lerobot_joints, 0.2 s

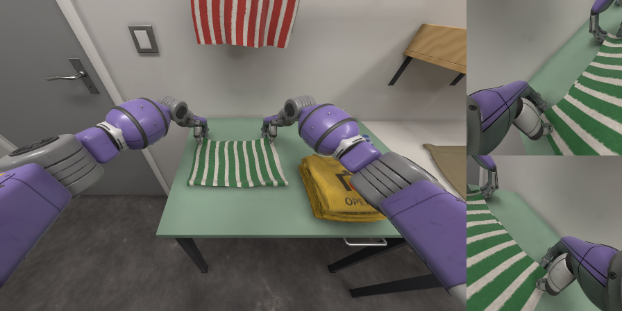R joints 94 22 -53 54 53 -58 2, 719 -153 822, 0 0 -100, 94 34 0, 21, tips 15 29 124, 22 66 126, 4 64 125, -13 65 122. L joints 103 25 -76 55 67 -49 12, 717 135 820, 0 0 -100, -94 34 0, 21, tips 15 -29 124, 22 -65 126, 4 -65 125, -13 -64 122. Torso joints 368. Base. Head 0 45. Camera 186 0 1249, 71 0 -71, 0 -100 0
{"right_j1.pos": 93.9, "right_j2.pos": 22.3, "right_j3.pos": -52.7, "right_j4.pos": 54.1, "right_j5.pos": 53.4, "right_j6.pos": -57.7, "right_j7.pos": 2.3, "right_grip.pos": 22, "right_thumb_x.pos": 15.1, "right_thumb_y.pos": 28.8, "right_thumb_z.pos": 124.0, "right_index_x.pos": 22.3, "right_index_y.pos": 66.1, "right_index_z.pos": 125.7, "right_middle_x.pos": 3.6, "right_middle_y.pos": 63.7, "right_middle_z.pos": 125.5, "right_ring_x.pos": -13.0, "right_ring_y.pos": 64.9, "right_ring_z.pos": 121.8, "left_j1.pos": 103.1, "left_j2.pos": 24.8, "left_j3.pos": -76.4, "left_j4.pos": 54.9, "left_j5.pos": 66.6, "left_j6.pos": -49.2, "left_j7.pos": 11.6, "left_grip.pos": 22, "left_thumb_x.pos": 14.8, "left_thumb_y.pos": -29.0, "left_thumb_z.pos": 123.9, "left_index_x.pos": 21.8, "left_index_y.pos": -65.3, "left_index_z.pos": 125.7, "left_middle_x.pos": 3.8, "left_middle_y.pos": -65.1, "left_middle_z.pos": 125.3, "left_ring_x.pos": -13.2, "left_ring_y.pos": -64.1, "left_ring_z.pos": 122.0, "t1.pos": 367.6, "forward.pos": 0.0, "left.pos": 0.0, "turn_left.pos": 0.0, "pan.pos": -0.1, "tilt.pos": 44.9}

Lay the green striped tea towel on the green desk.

{"right_j1.pos": 94.5, "right_j2.pos": 21.1, "right_j3.pos": -52.7, "right_j4.pos": 51.9, "right_j5.pos": 53.6, "right_j6.pos": -57.1, "right_j7.pos": 1.3, "right_grip.pos": 31, "right_thumb_x.pos": 15.2, "right_thumb_y.pos": 24.7, "right_thumb_z.pos": 124.4, "right_index_x.pos": 20.6, "right_index_y.pos": 69.2, "right_index_z.pos": 125.6, "right_middle_x.pos": 4.1, "right_middle_y.pos": 68.7, "right_middle_z.pos": 125.4, "right_ring_x.pos": -12.0, "right_ring_y.pos": 68.4, "right_ring_z.pos": 121.8, "left_j1.pos": 103.3, "left_j2.pos": 23.5, "left_j3.pos": -76.1, "left_j4.pos": 52.6, "left_j5.pos": 67.1, "left_j6.pos": -48.9, "left_j7.pos": 10.2, "left_grip.pos": 33, "left_thumb_x.pos": 15.3, "left_thumb_y.pos": -24.0, "left_thumb_z.pos": 124.3, "left_index_x.pos": 20.8, "left_index_y.pos": -68.9, "left_index_z.pos": 125.5, "left_middle_x.pos": 3.8, "left_middle_y.pos": -69.0, "left_middle_z.pos": 125.3, "left_ring_x.pos": -12.4, "left_ring_y.pos": -69.3, "left_ring_z.pos": 121.9, "t1.pos": 367.6, "forward.pos": -0.1, "left.pos": -0.2, "turn_left.pos": 0.0, "pan.pos": -0.1, "tilt.pos": 44.9}
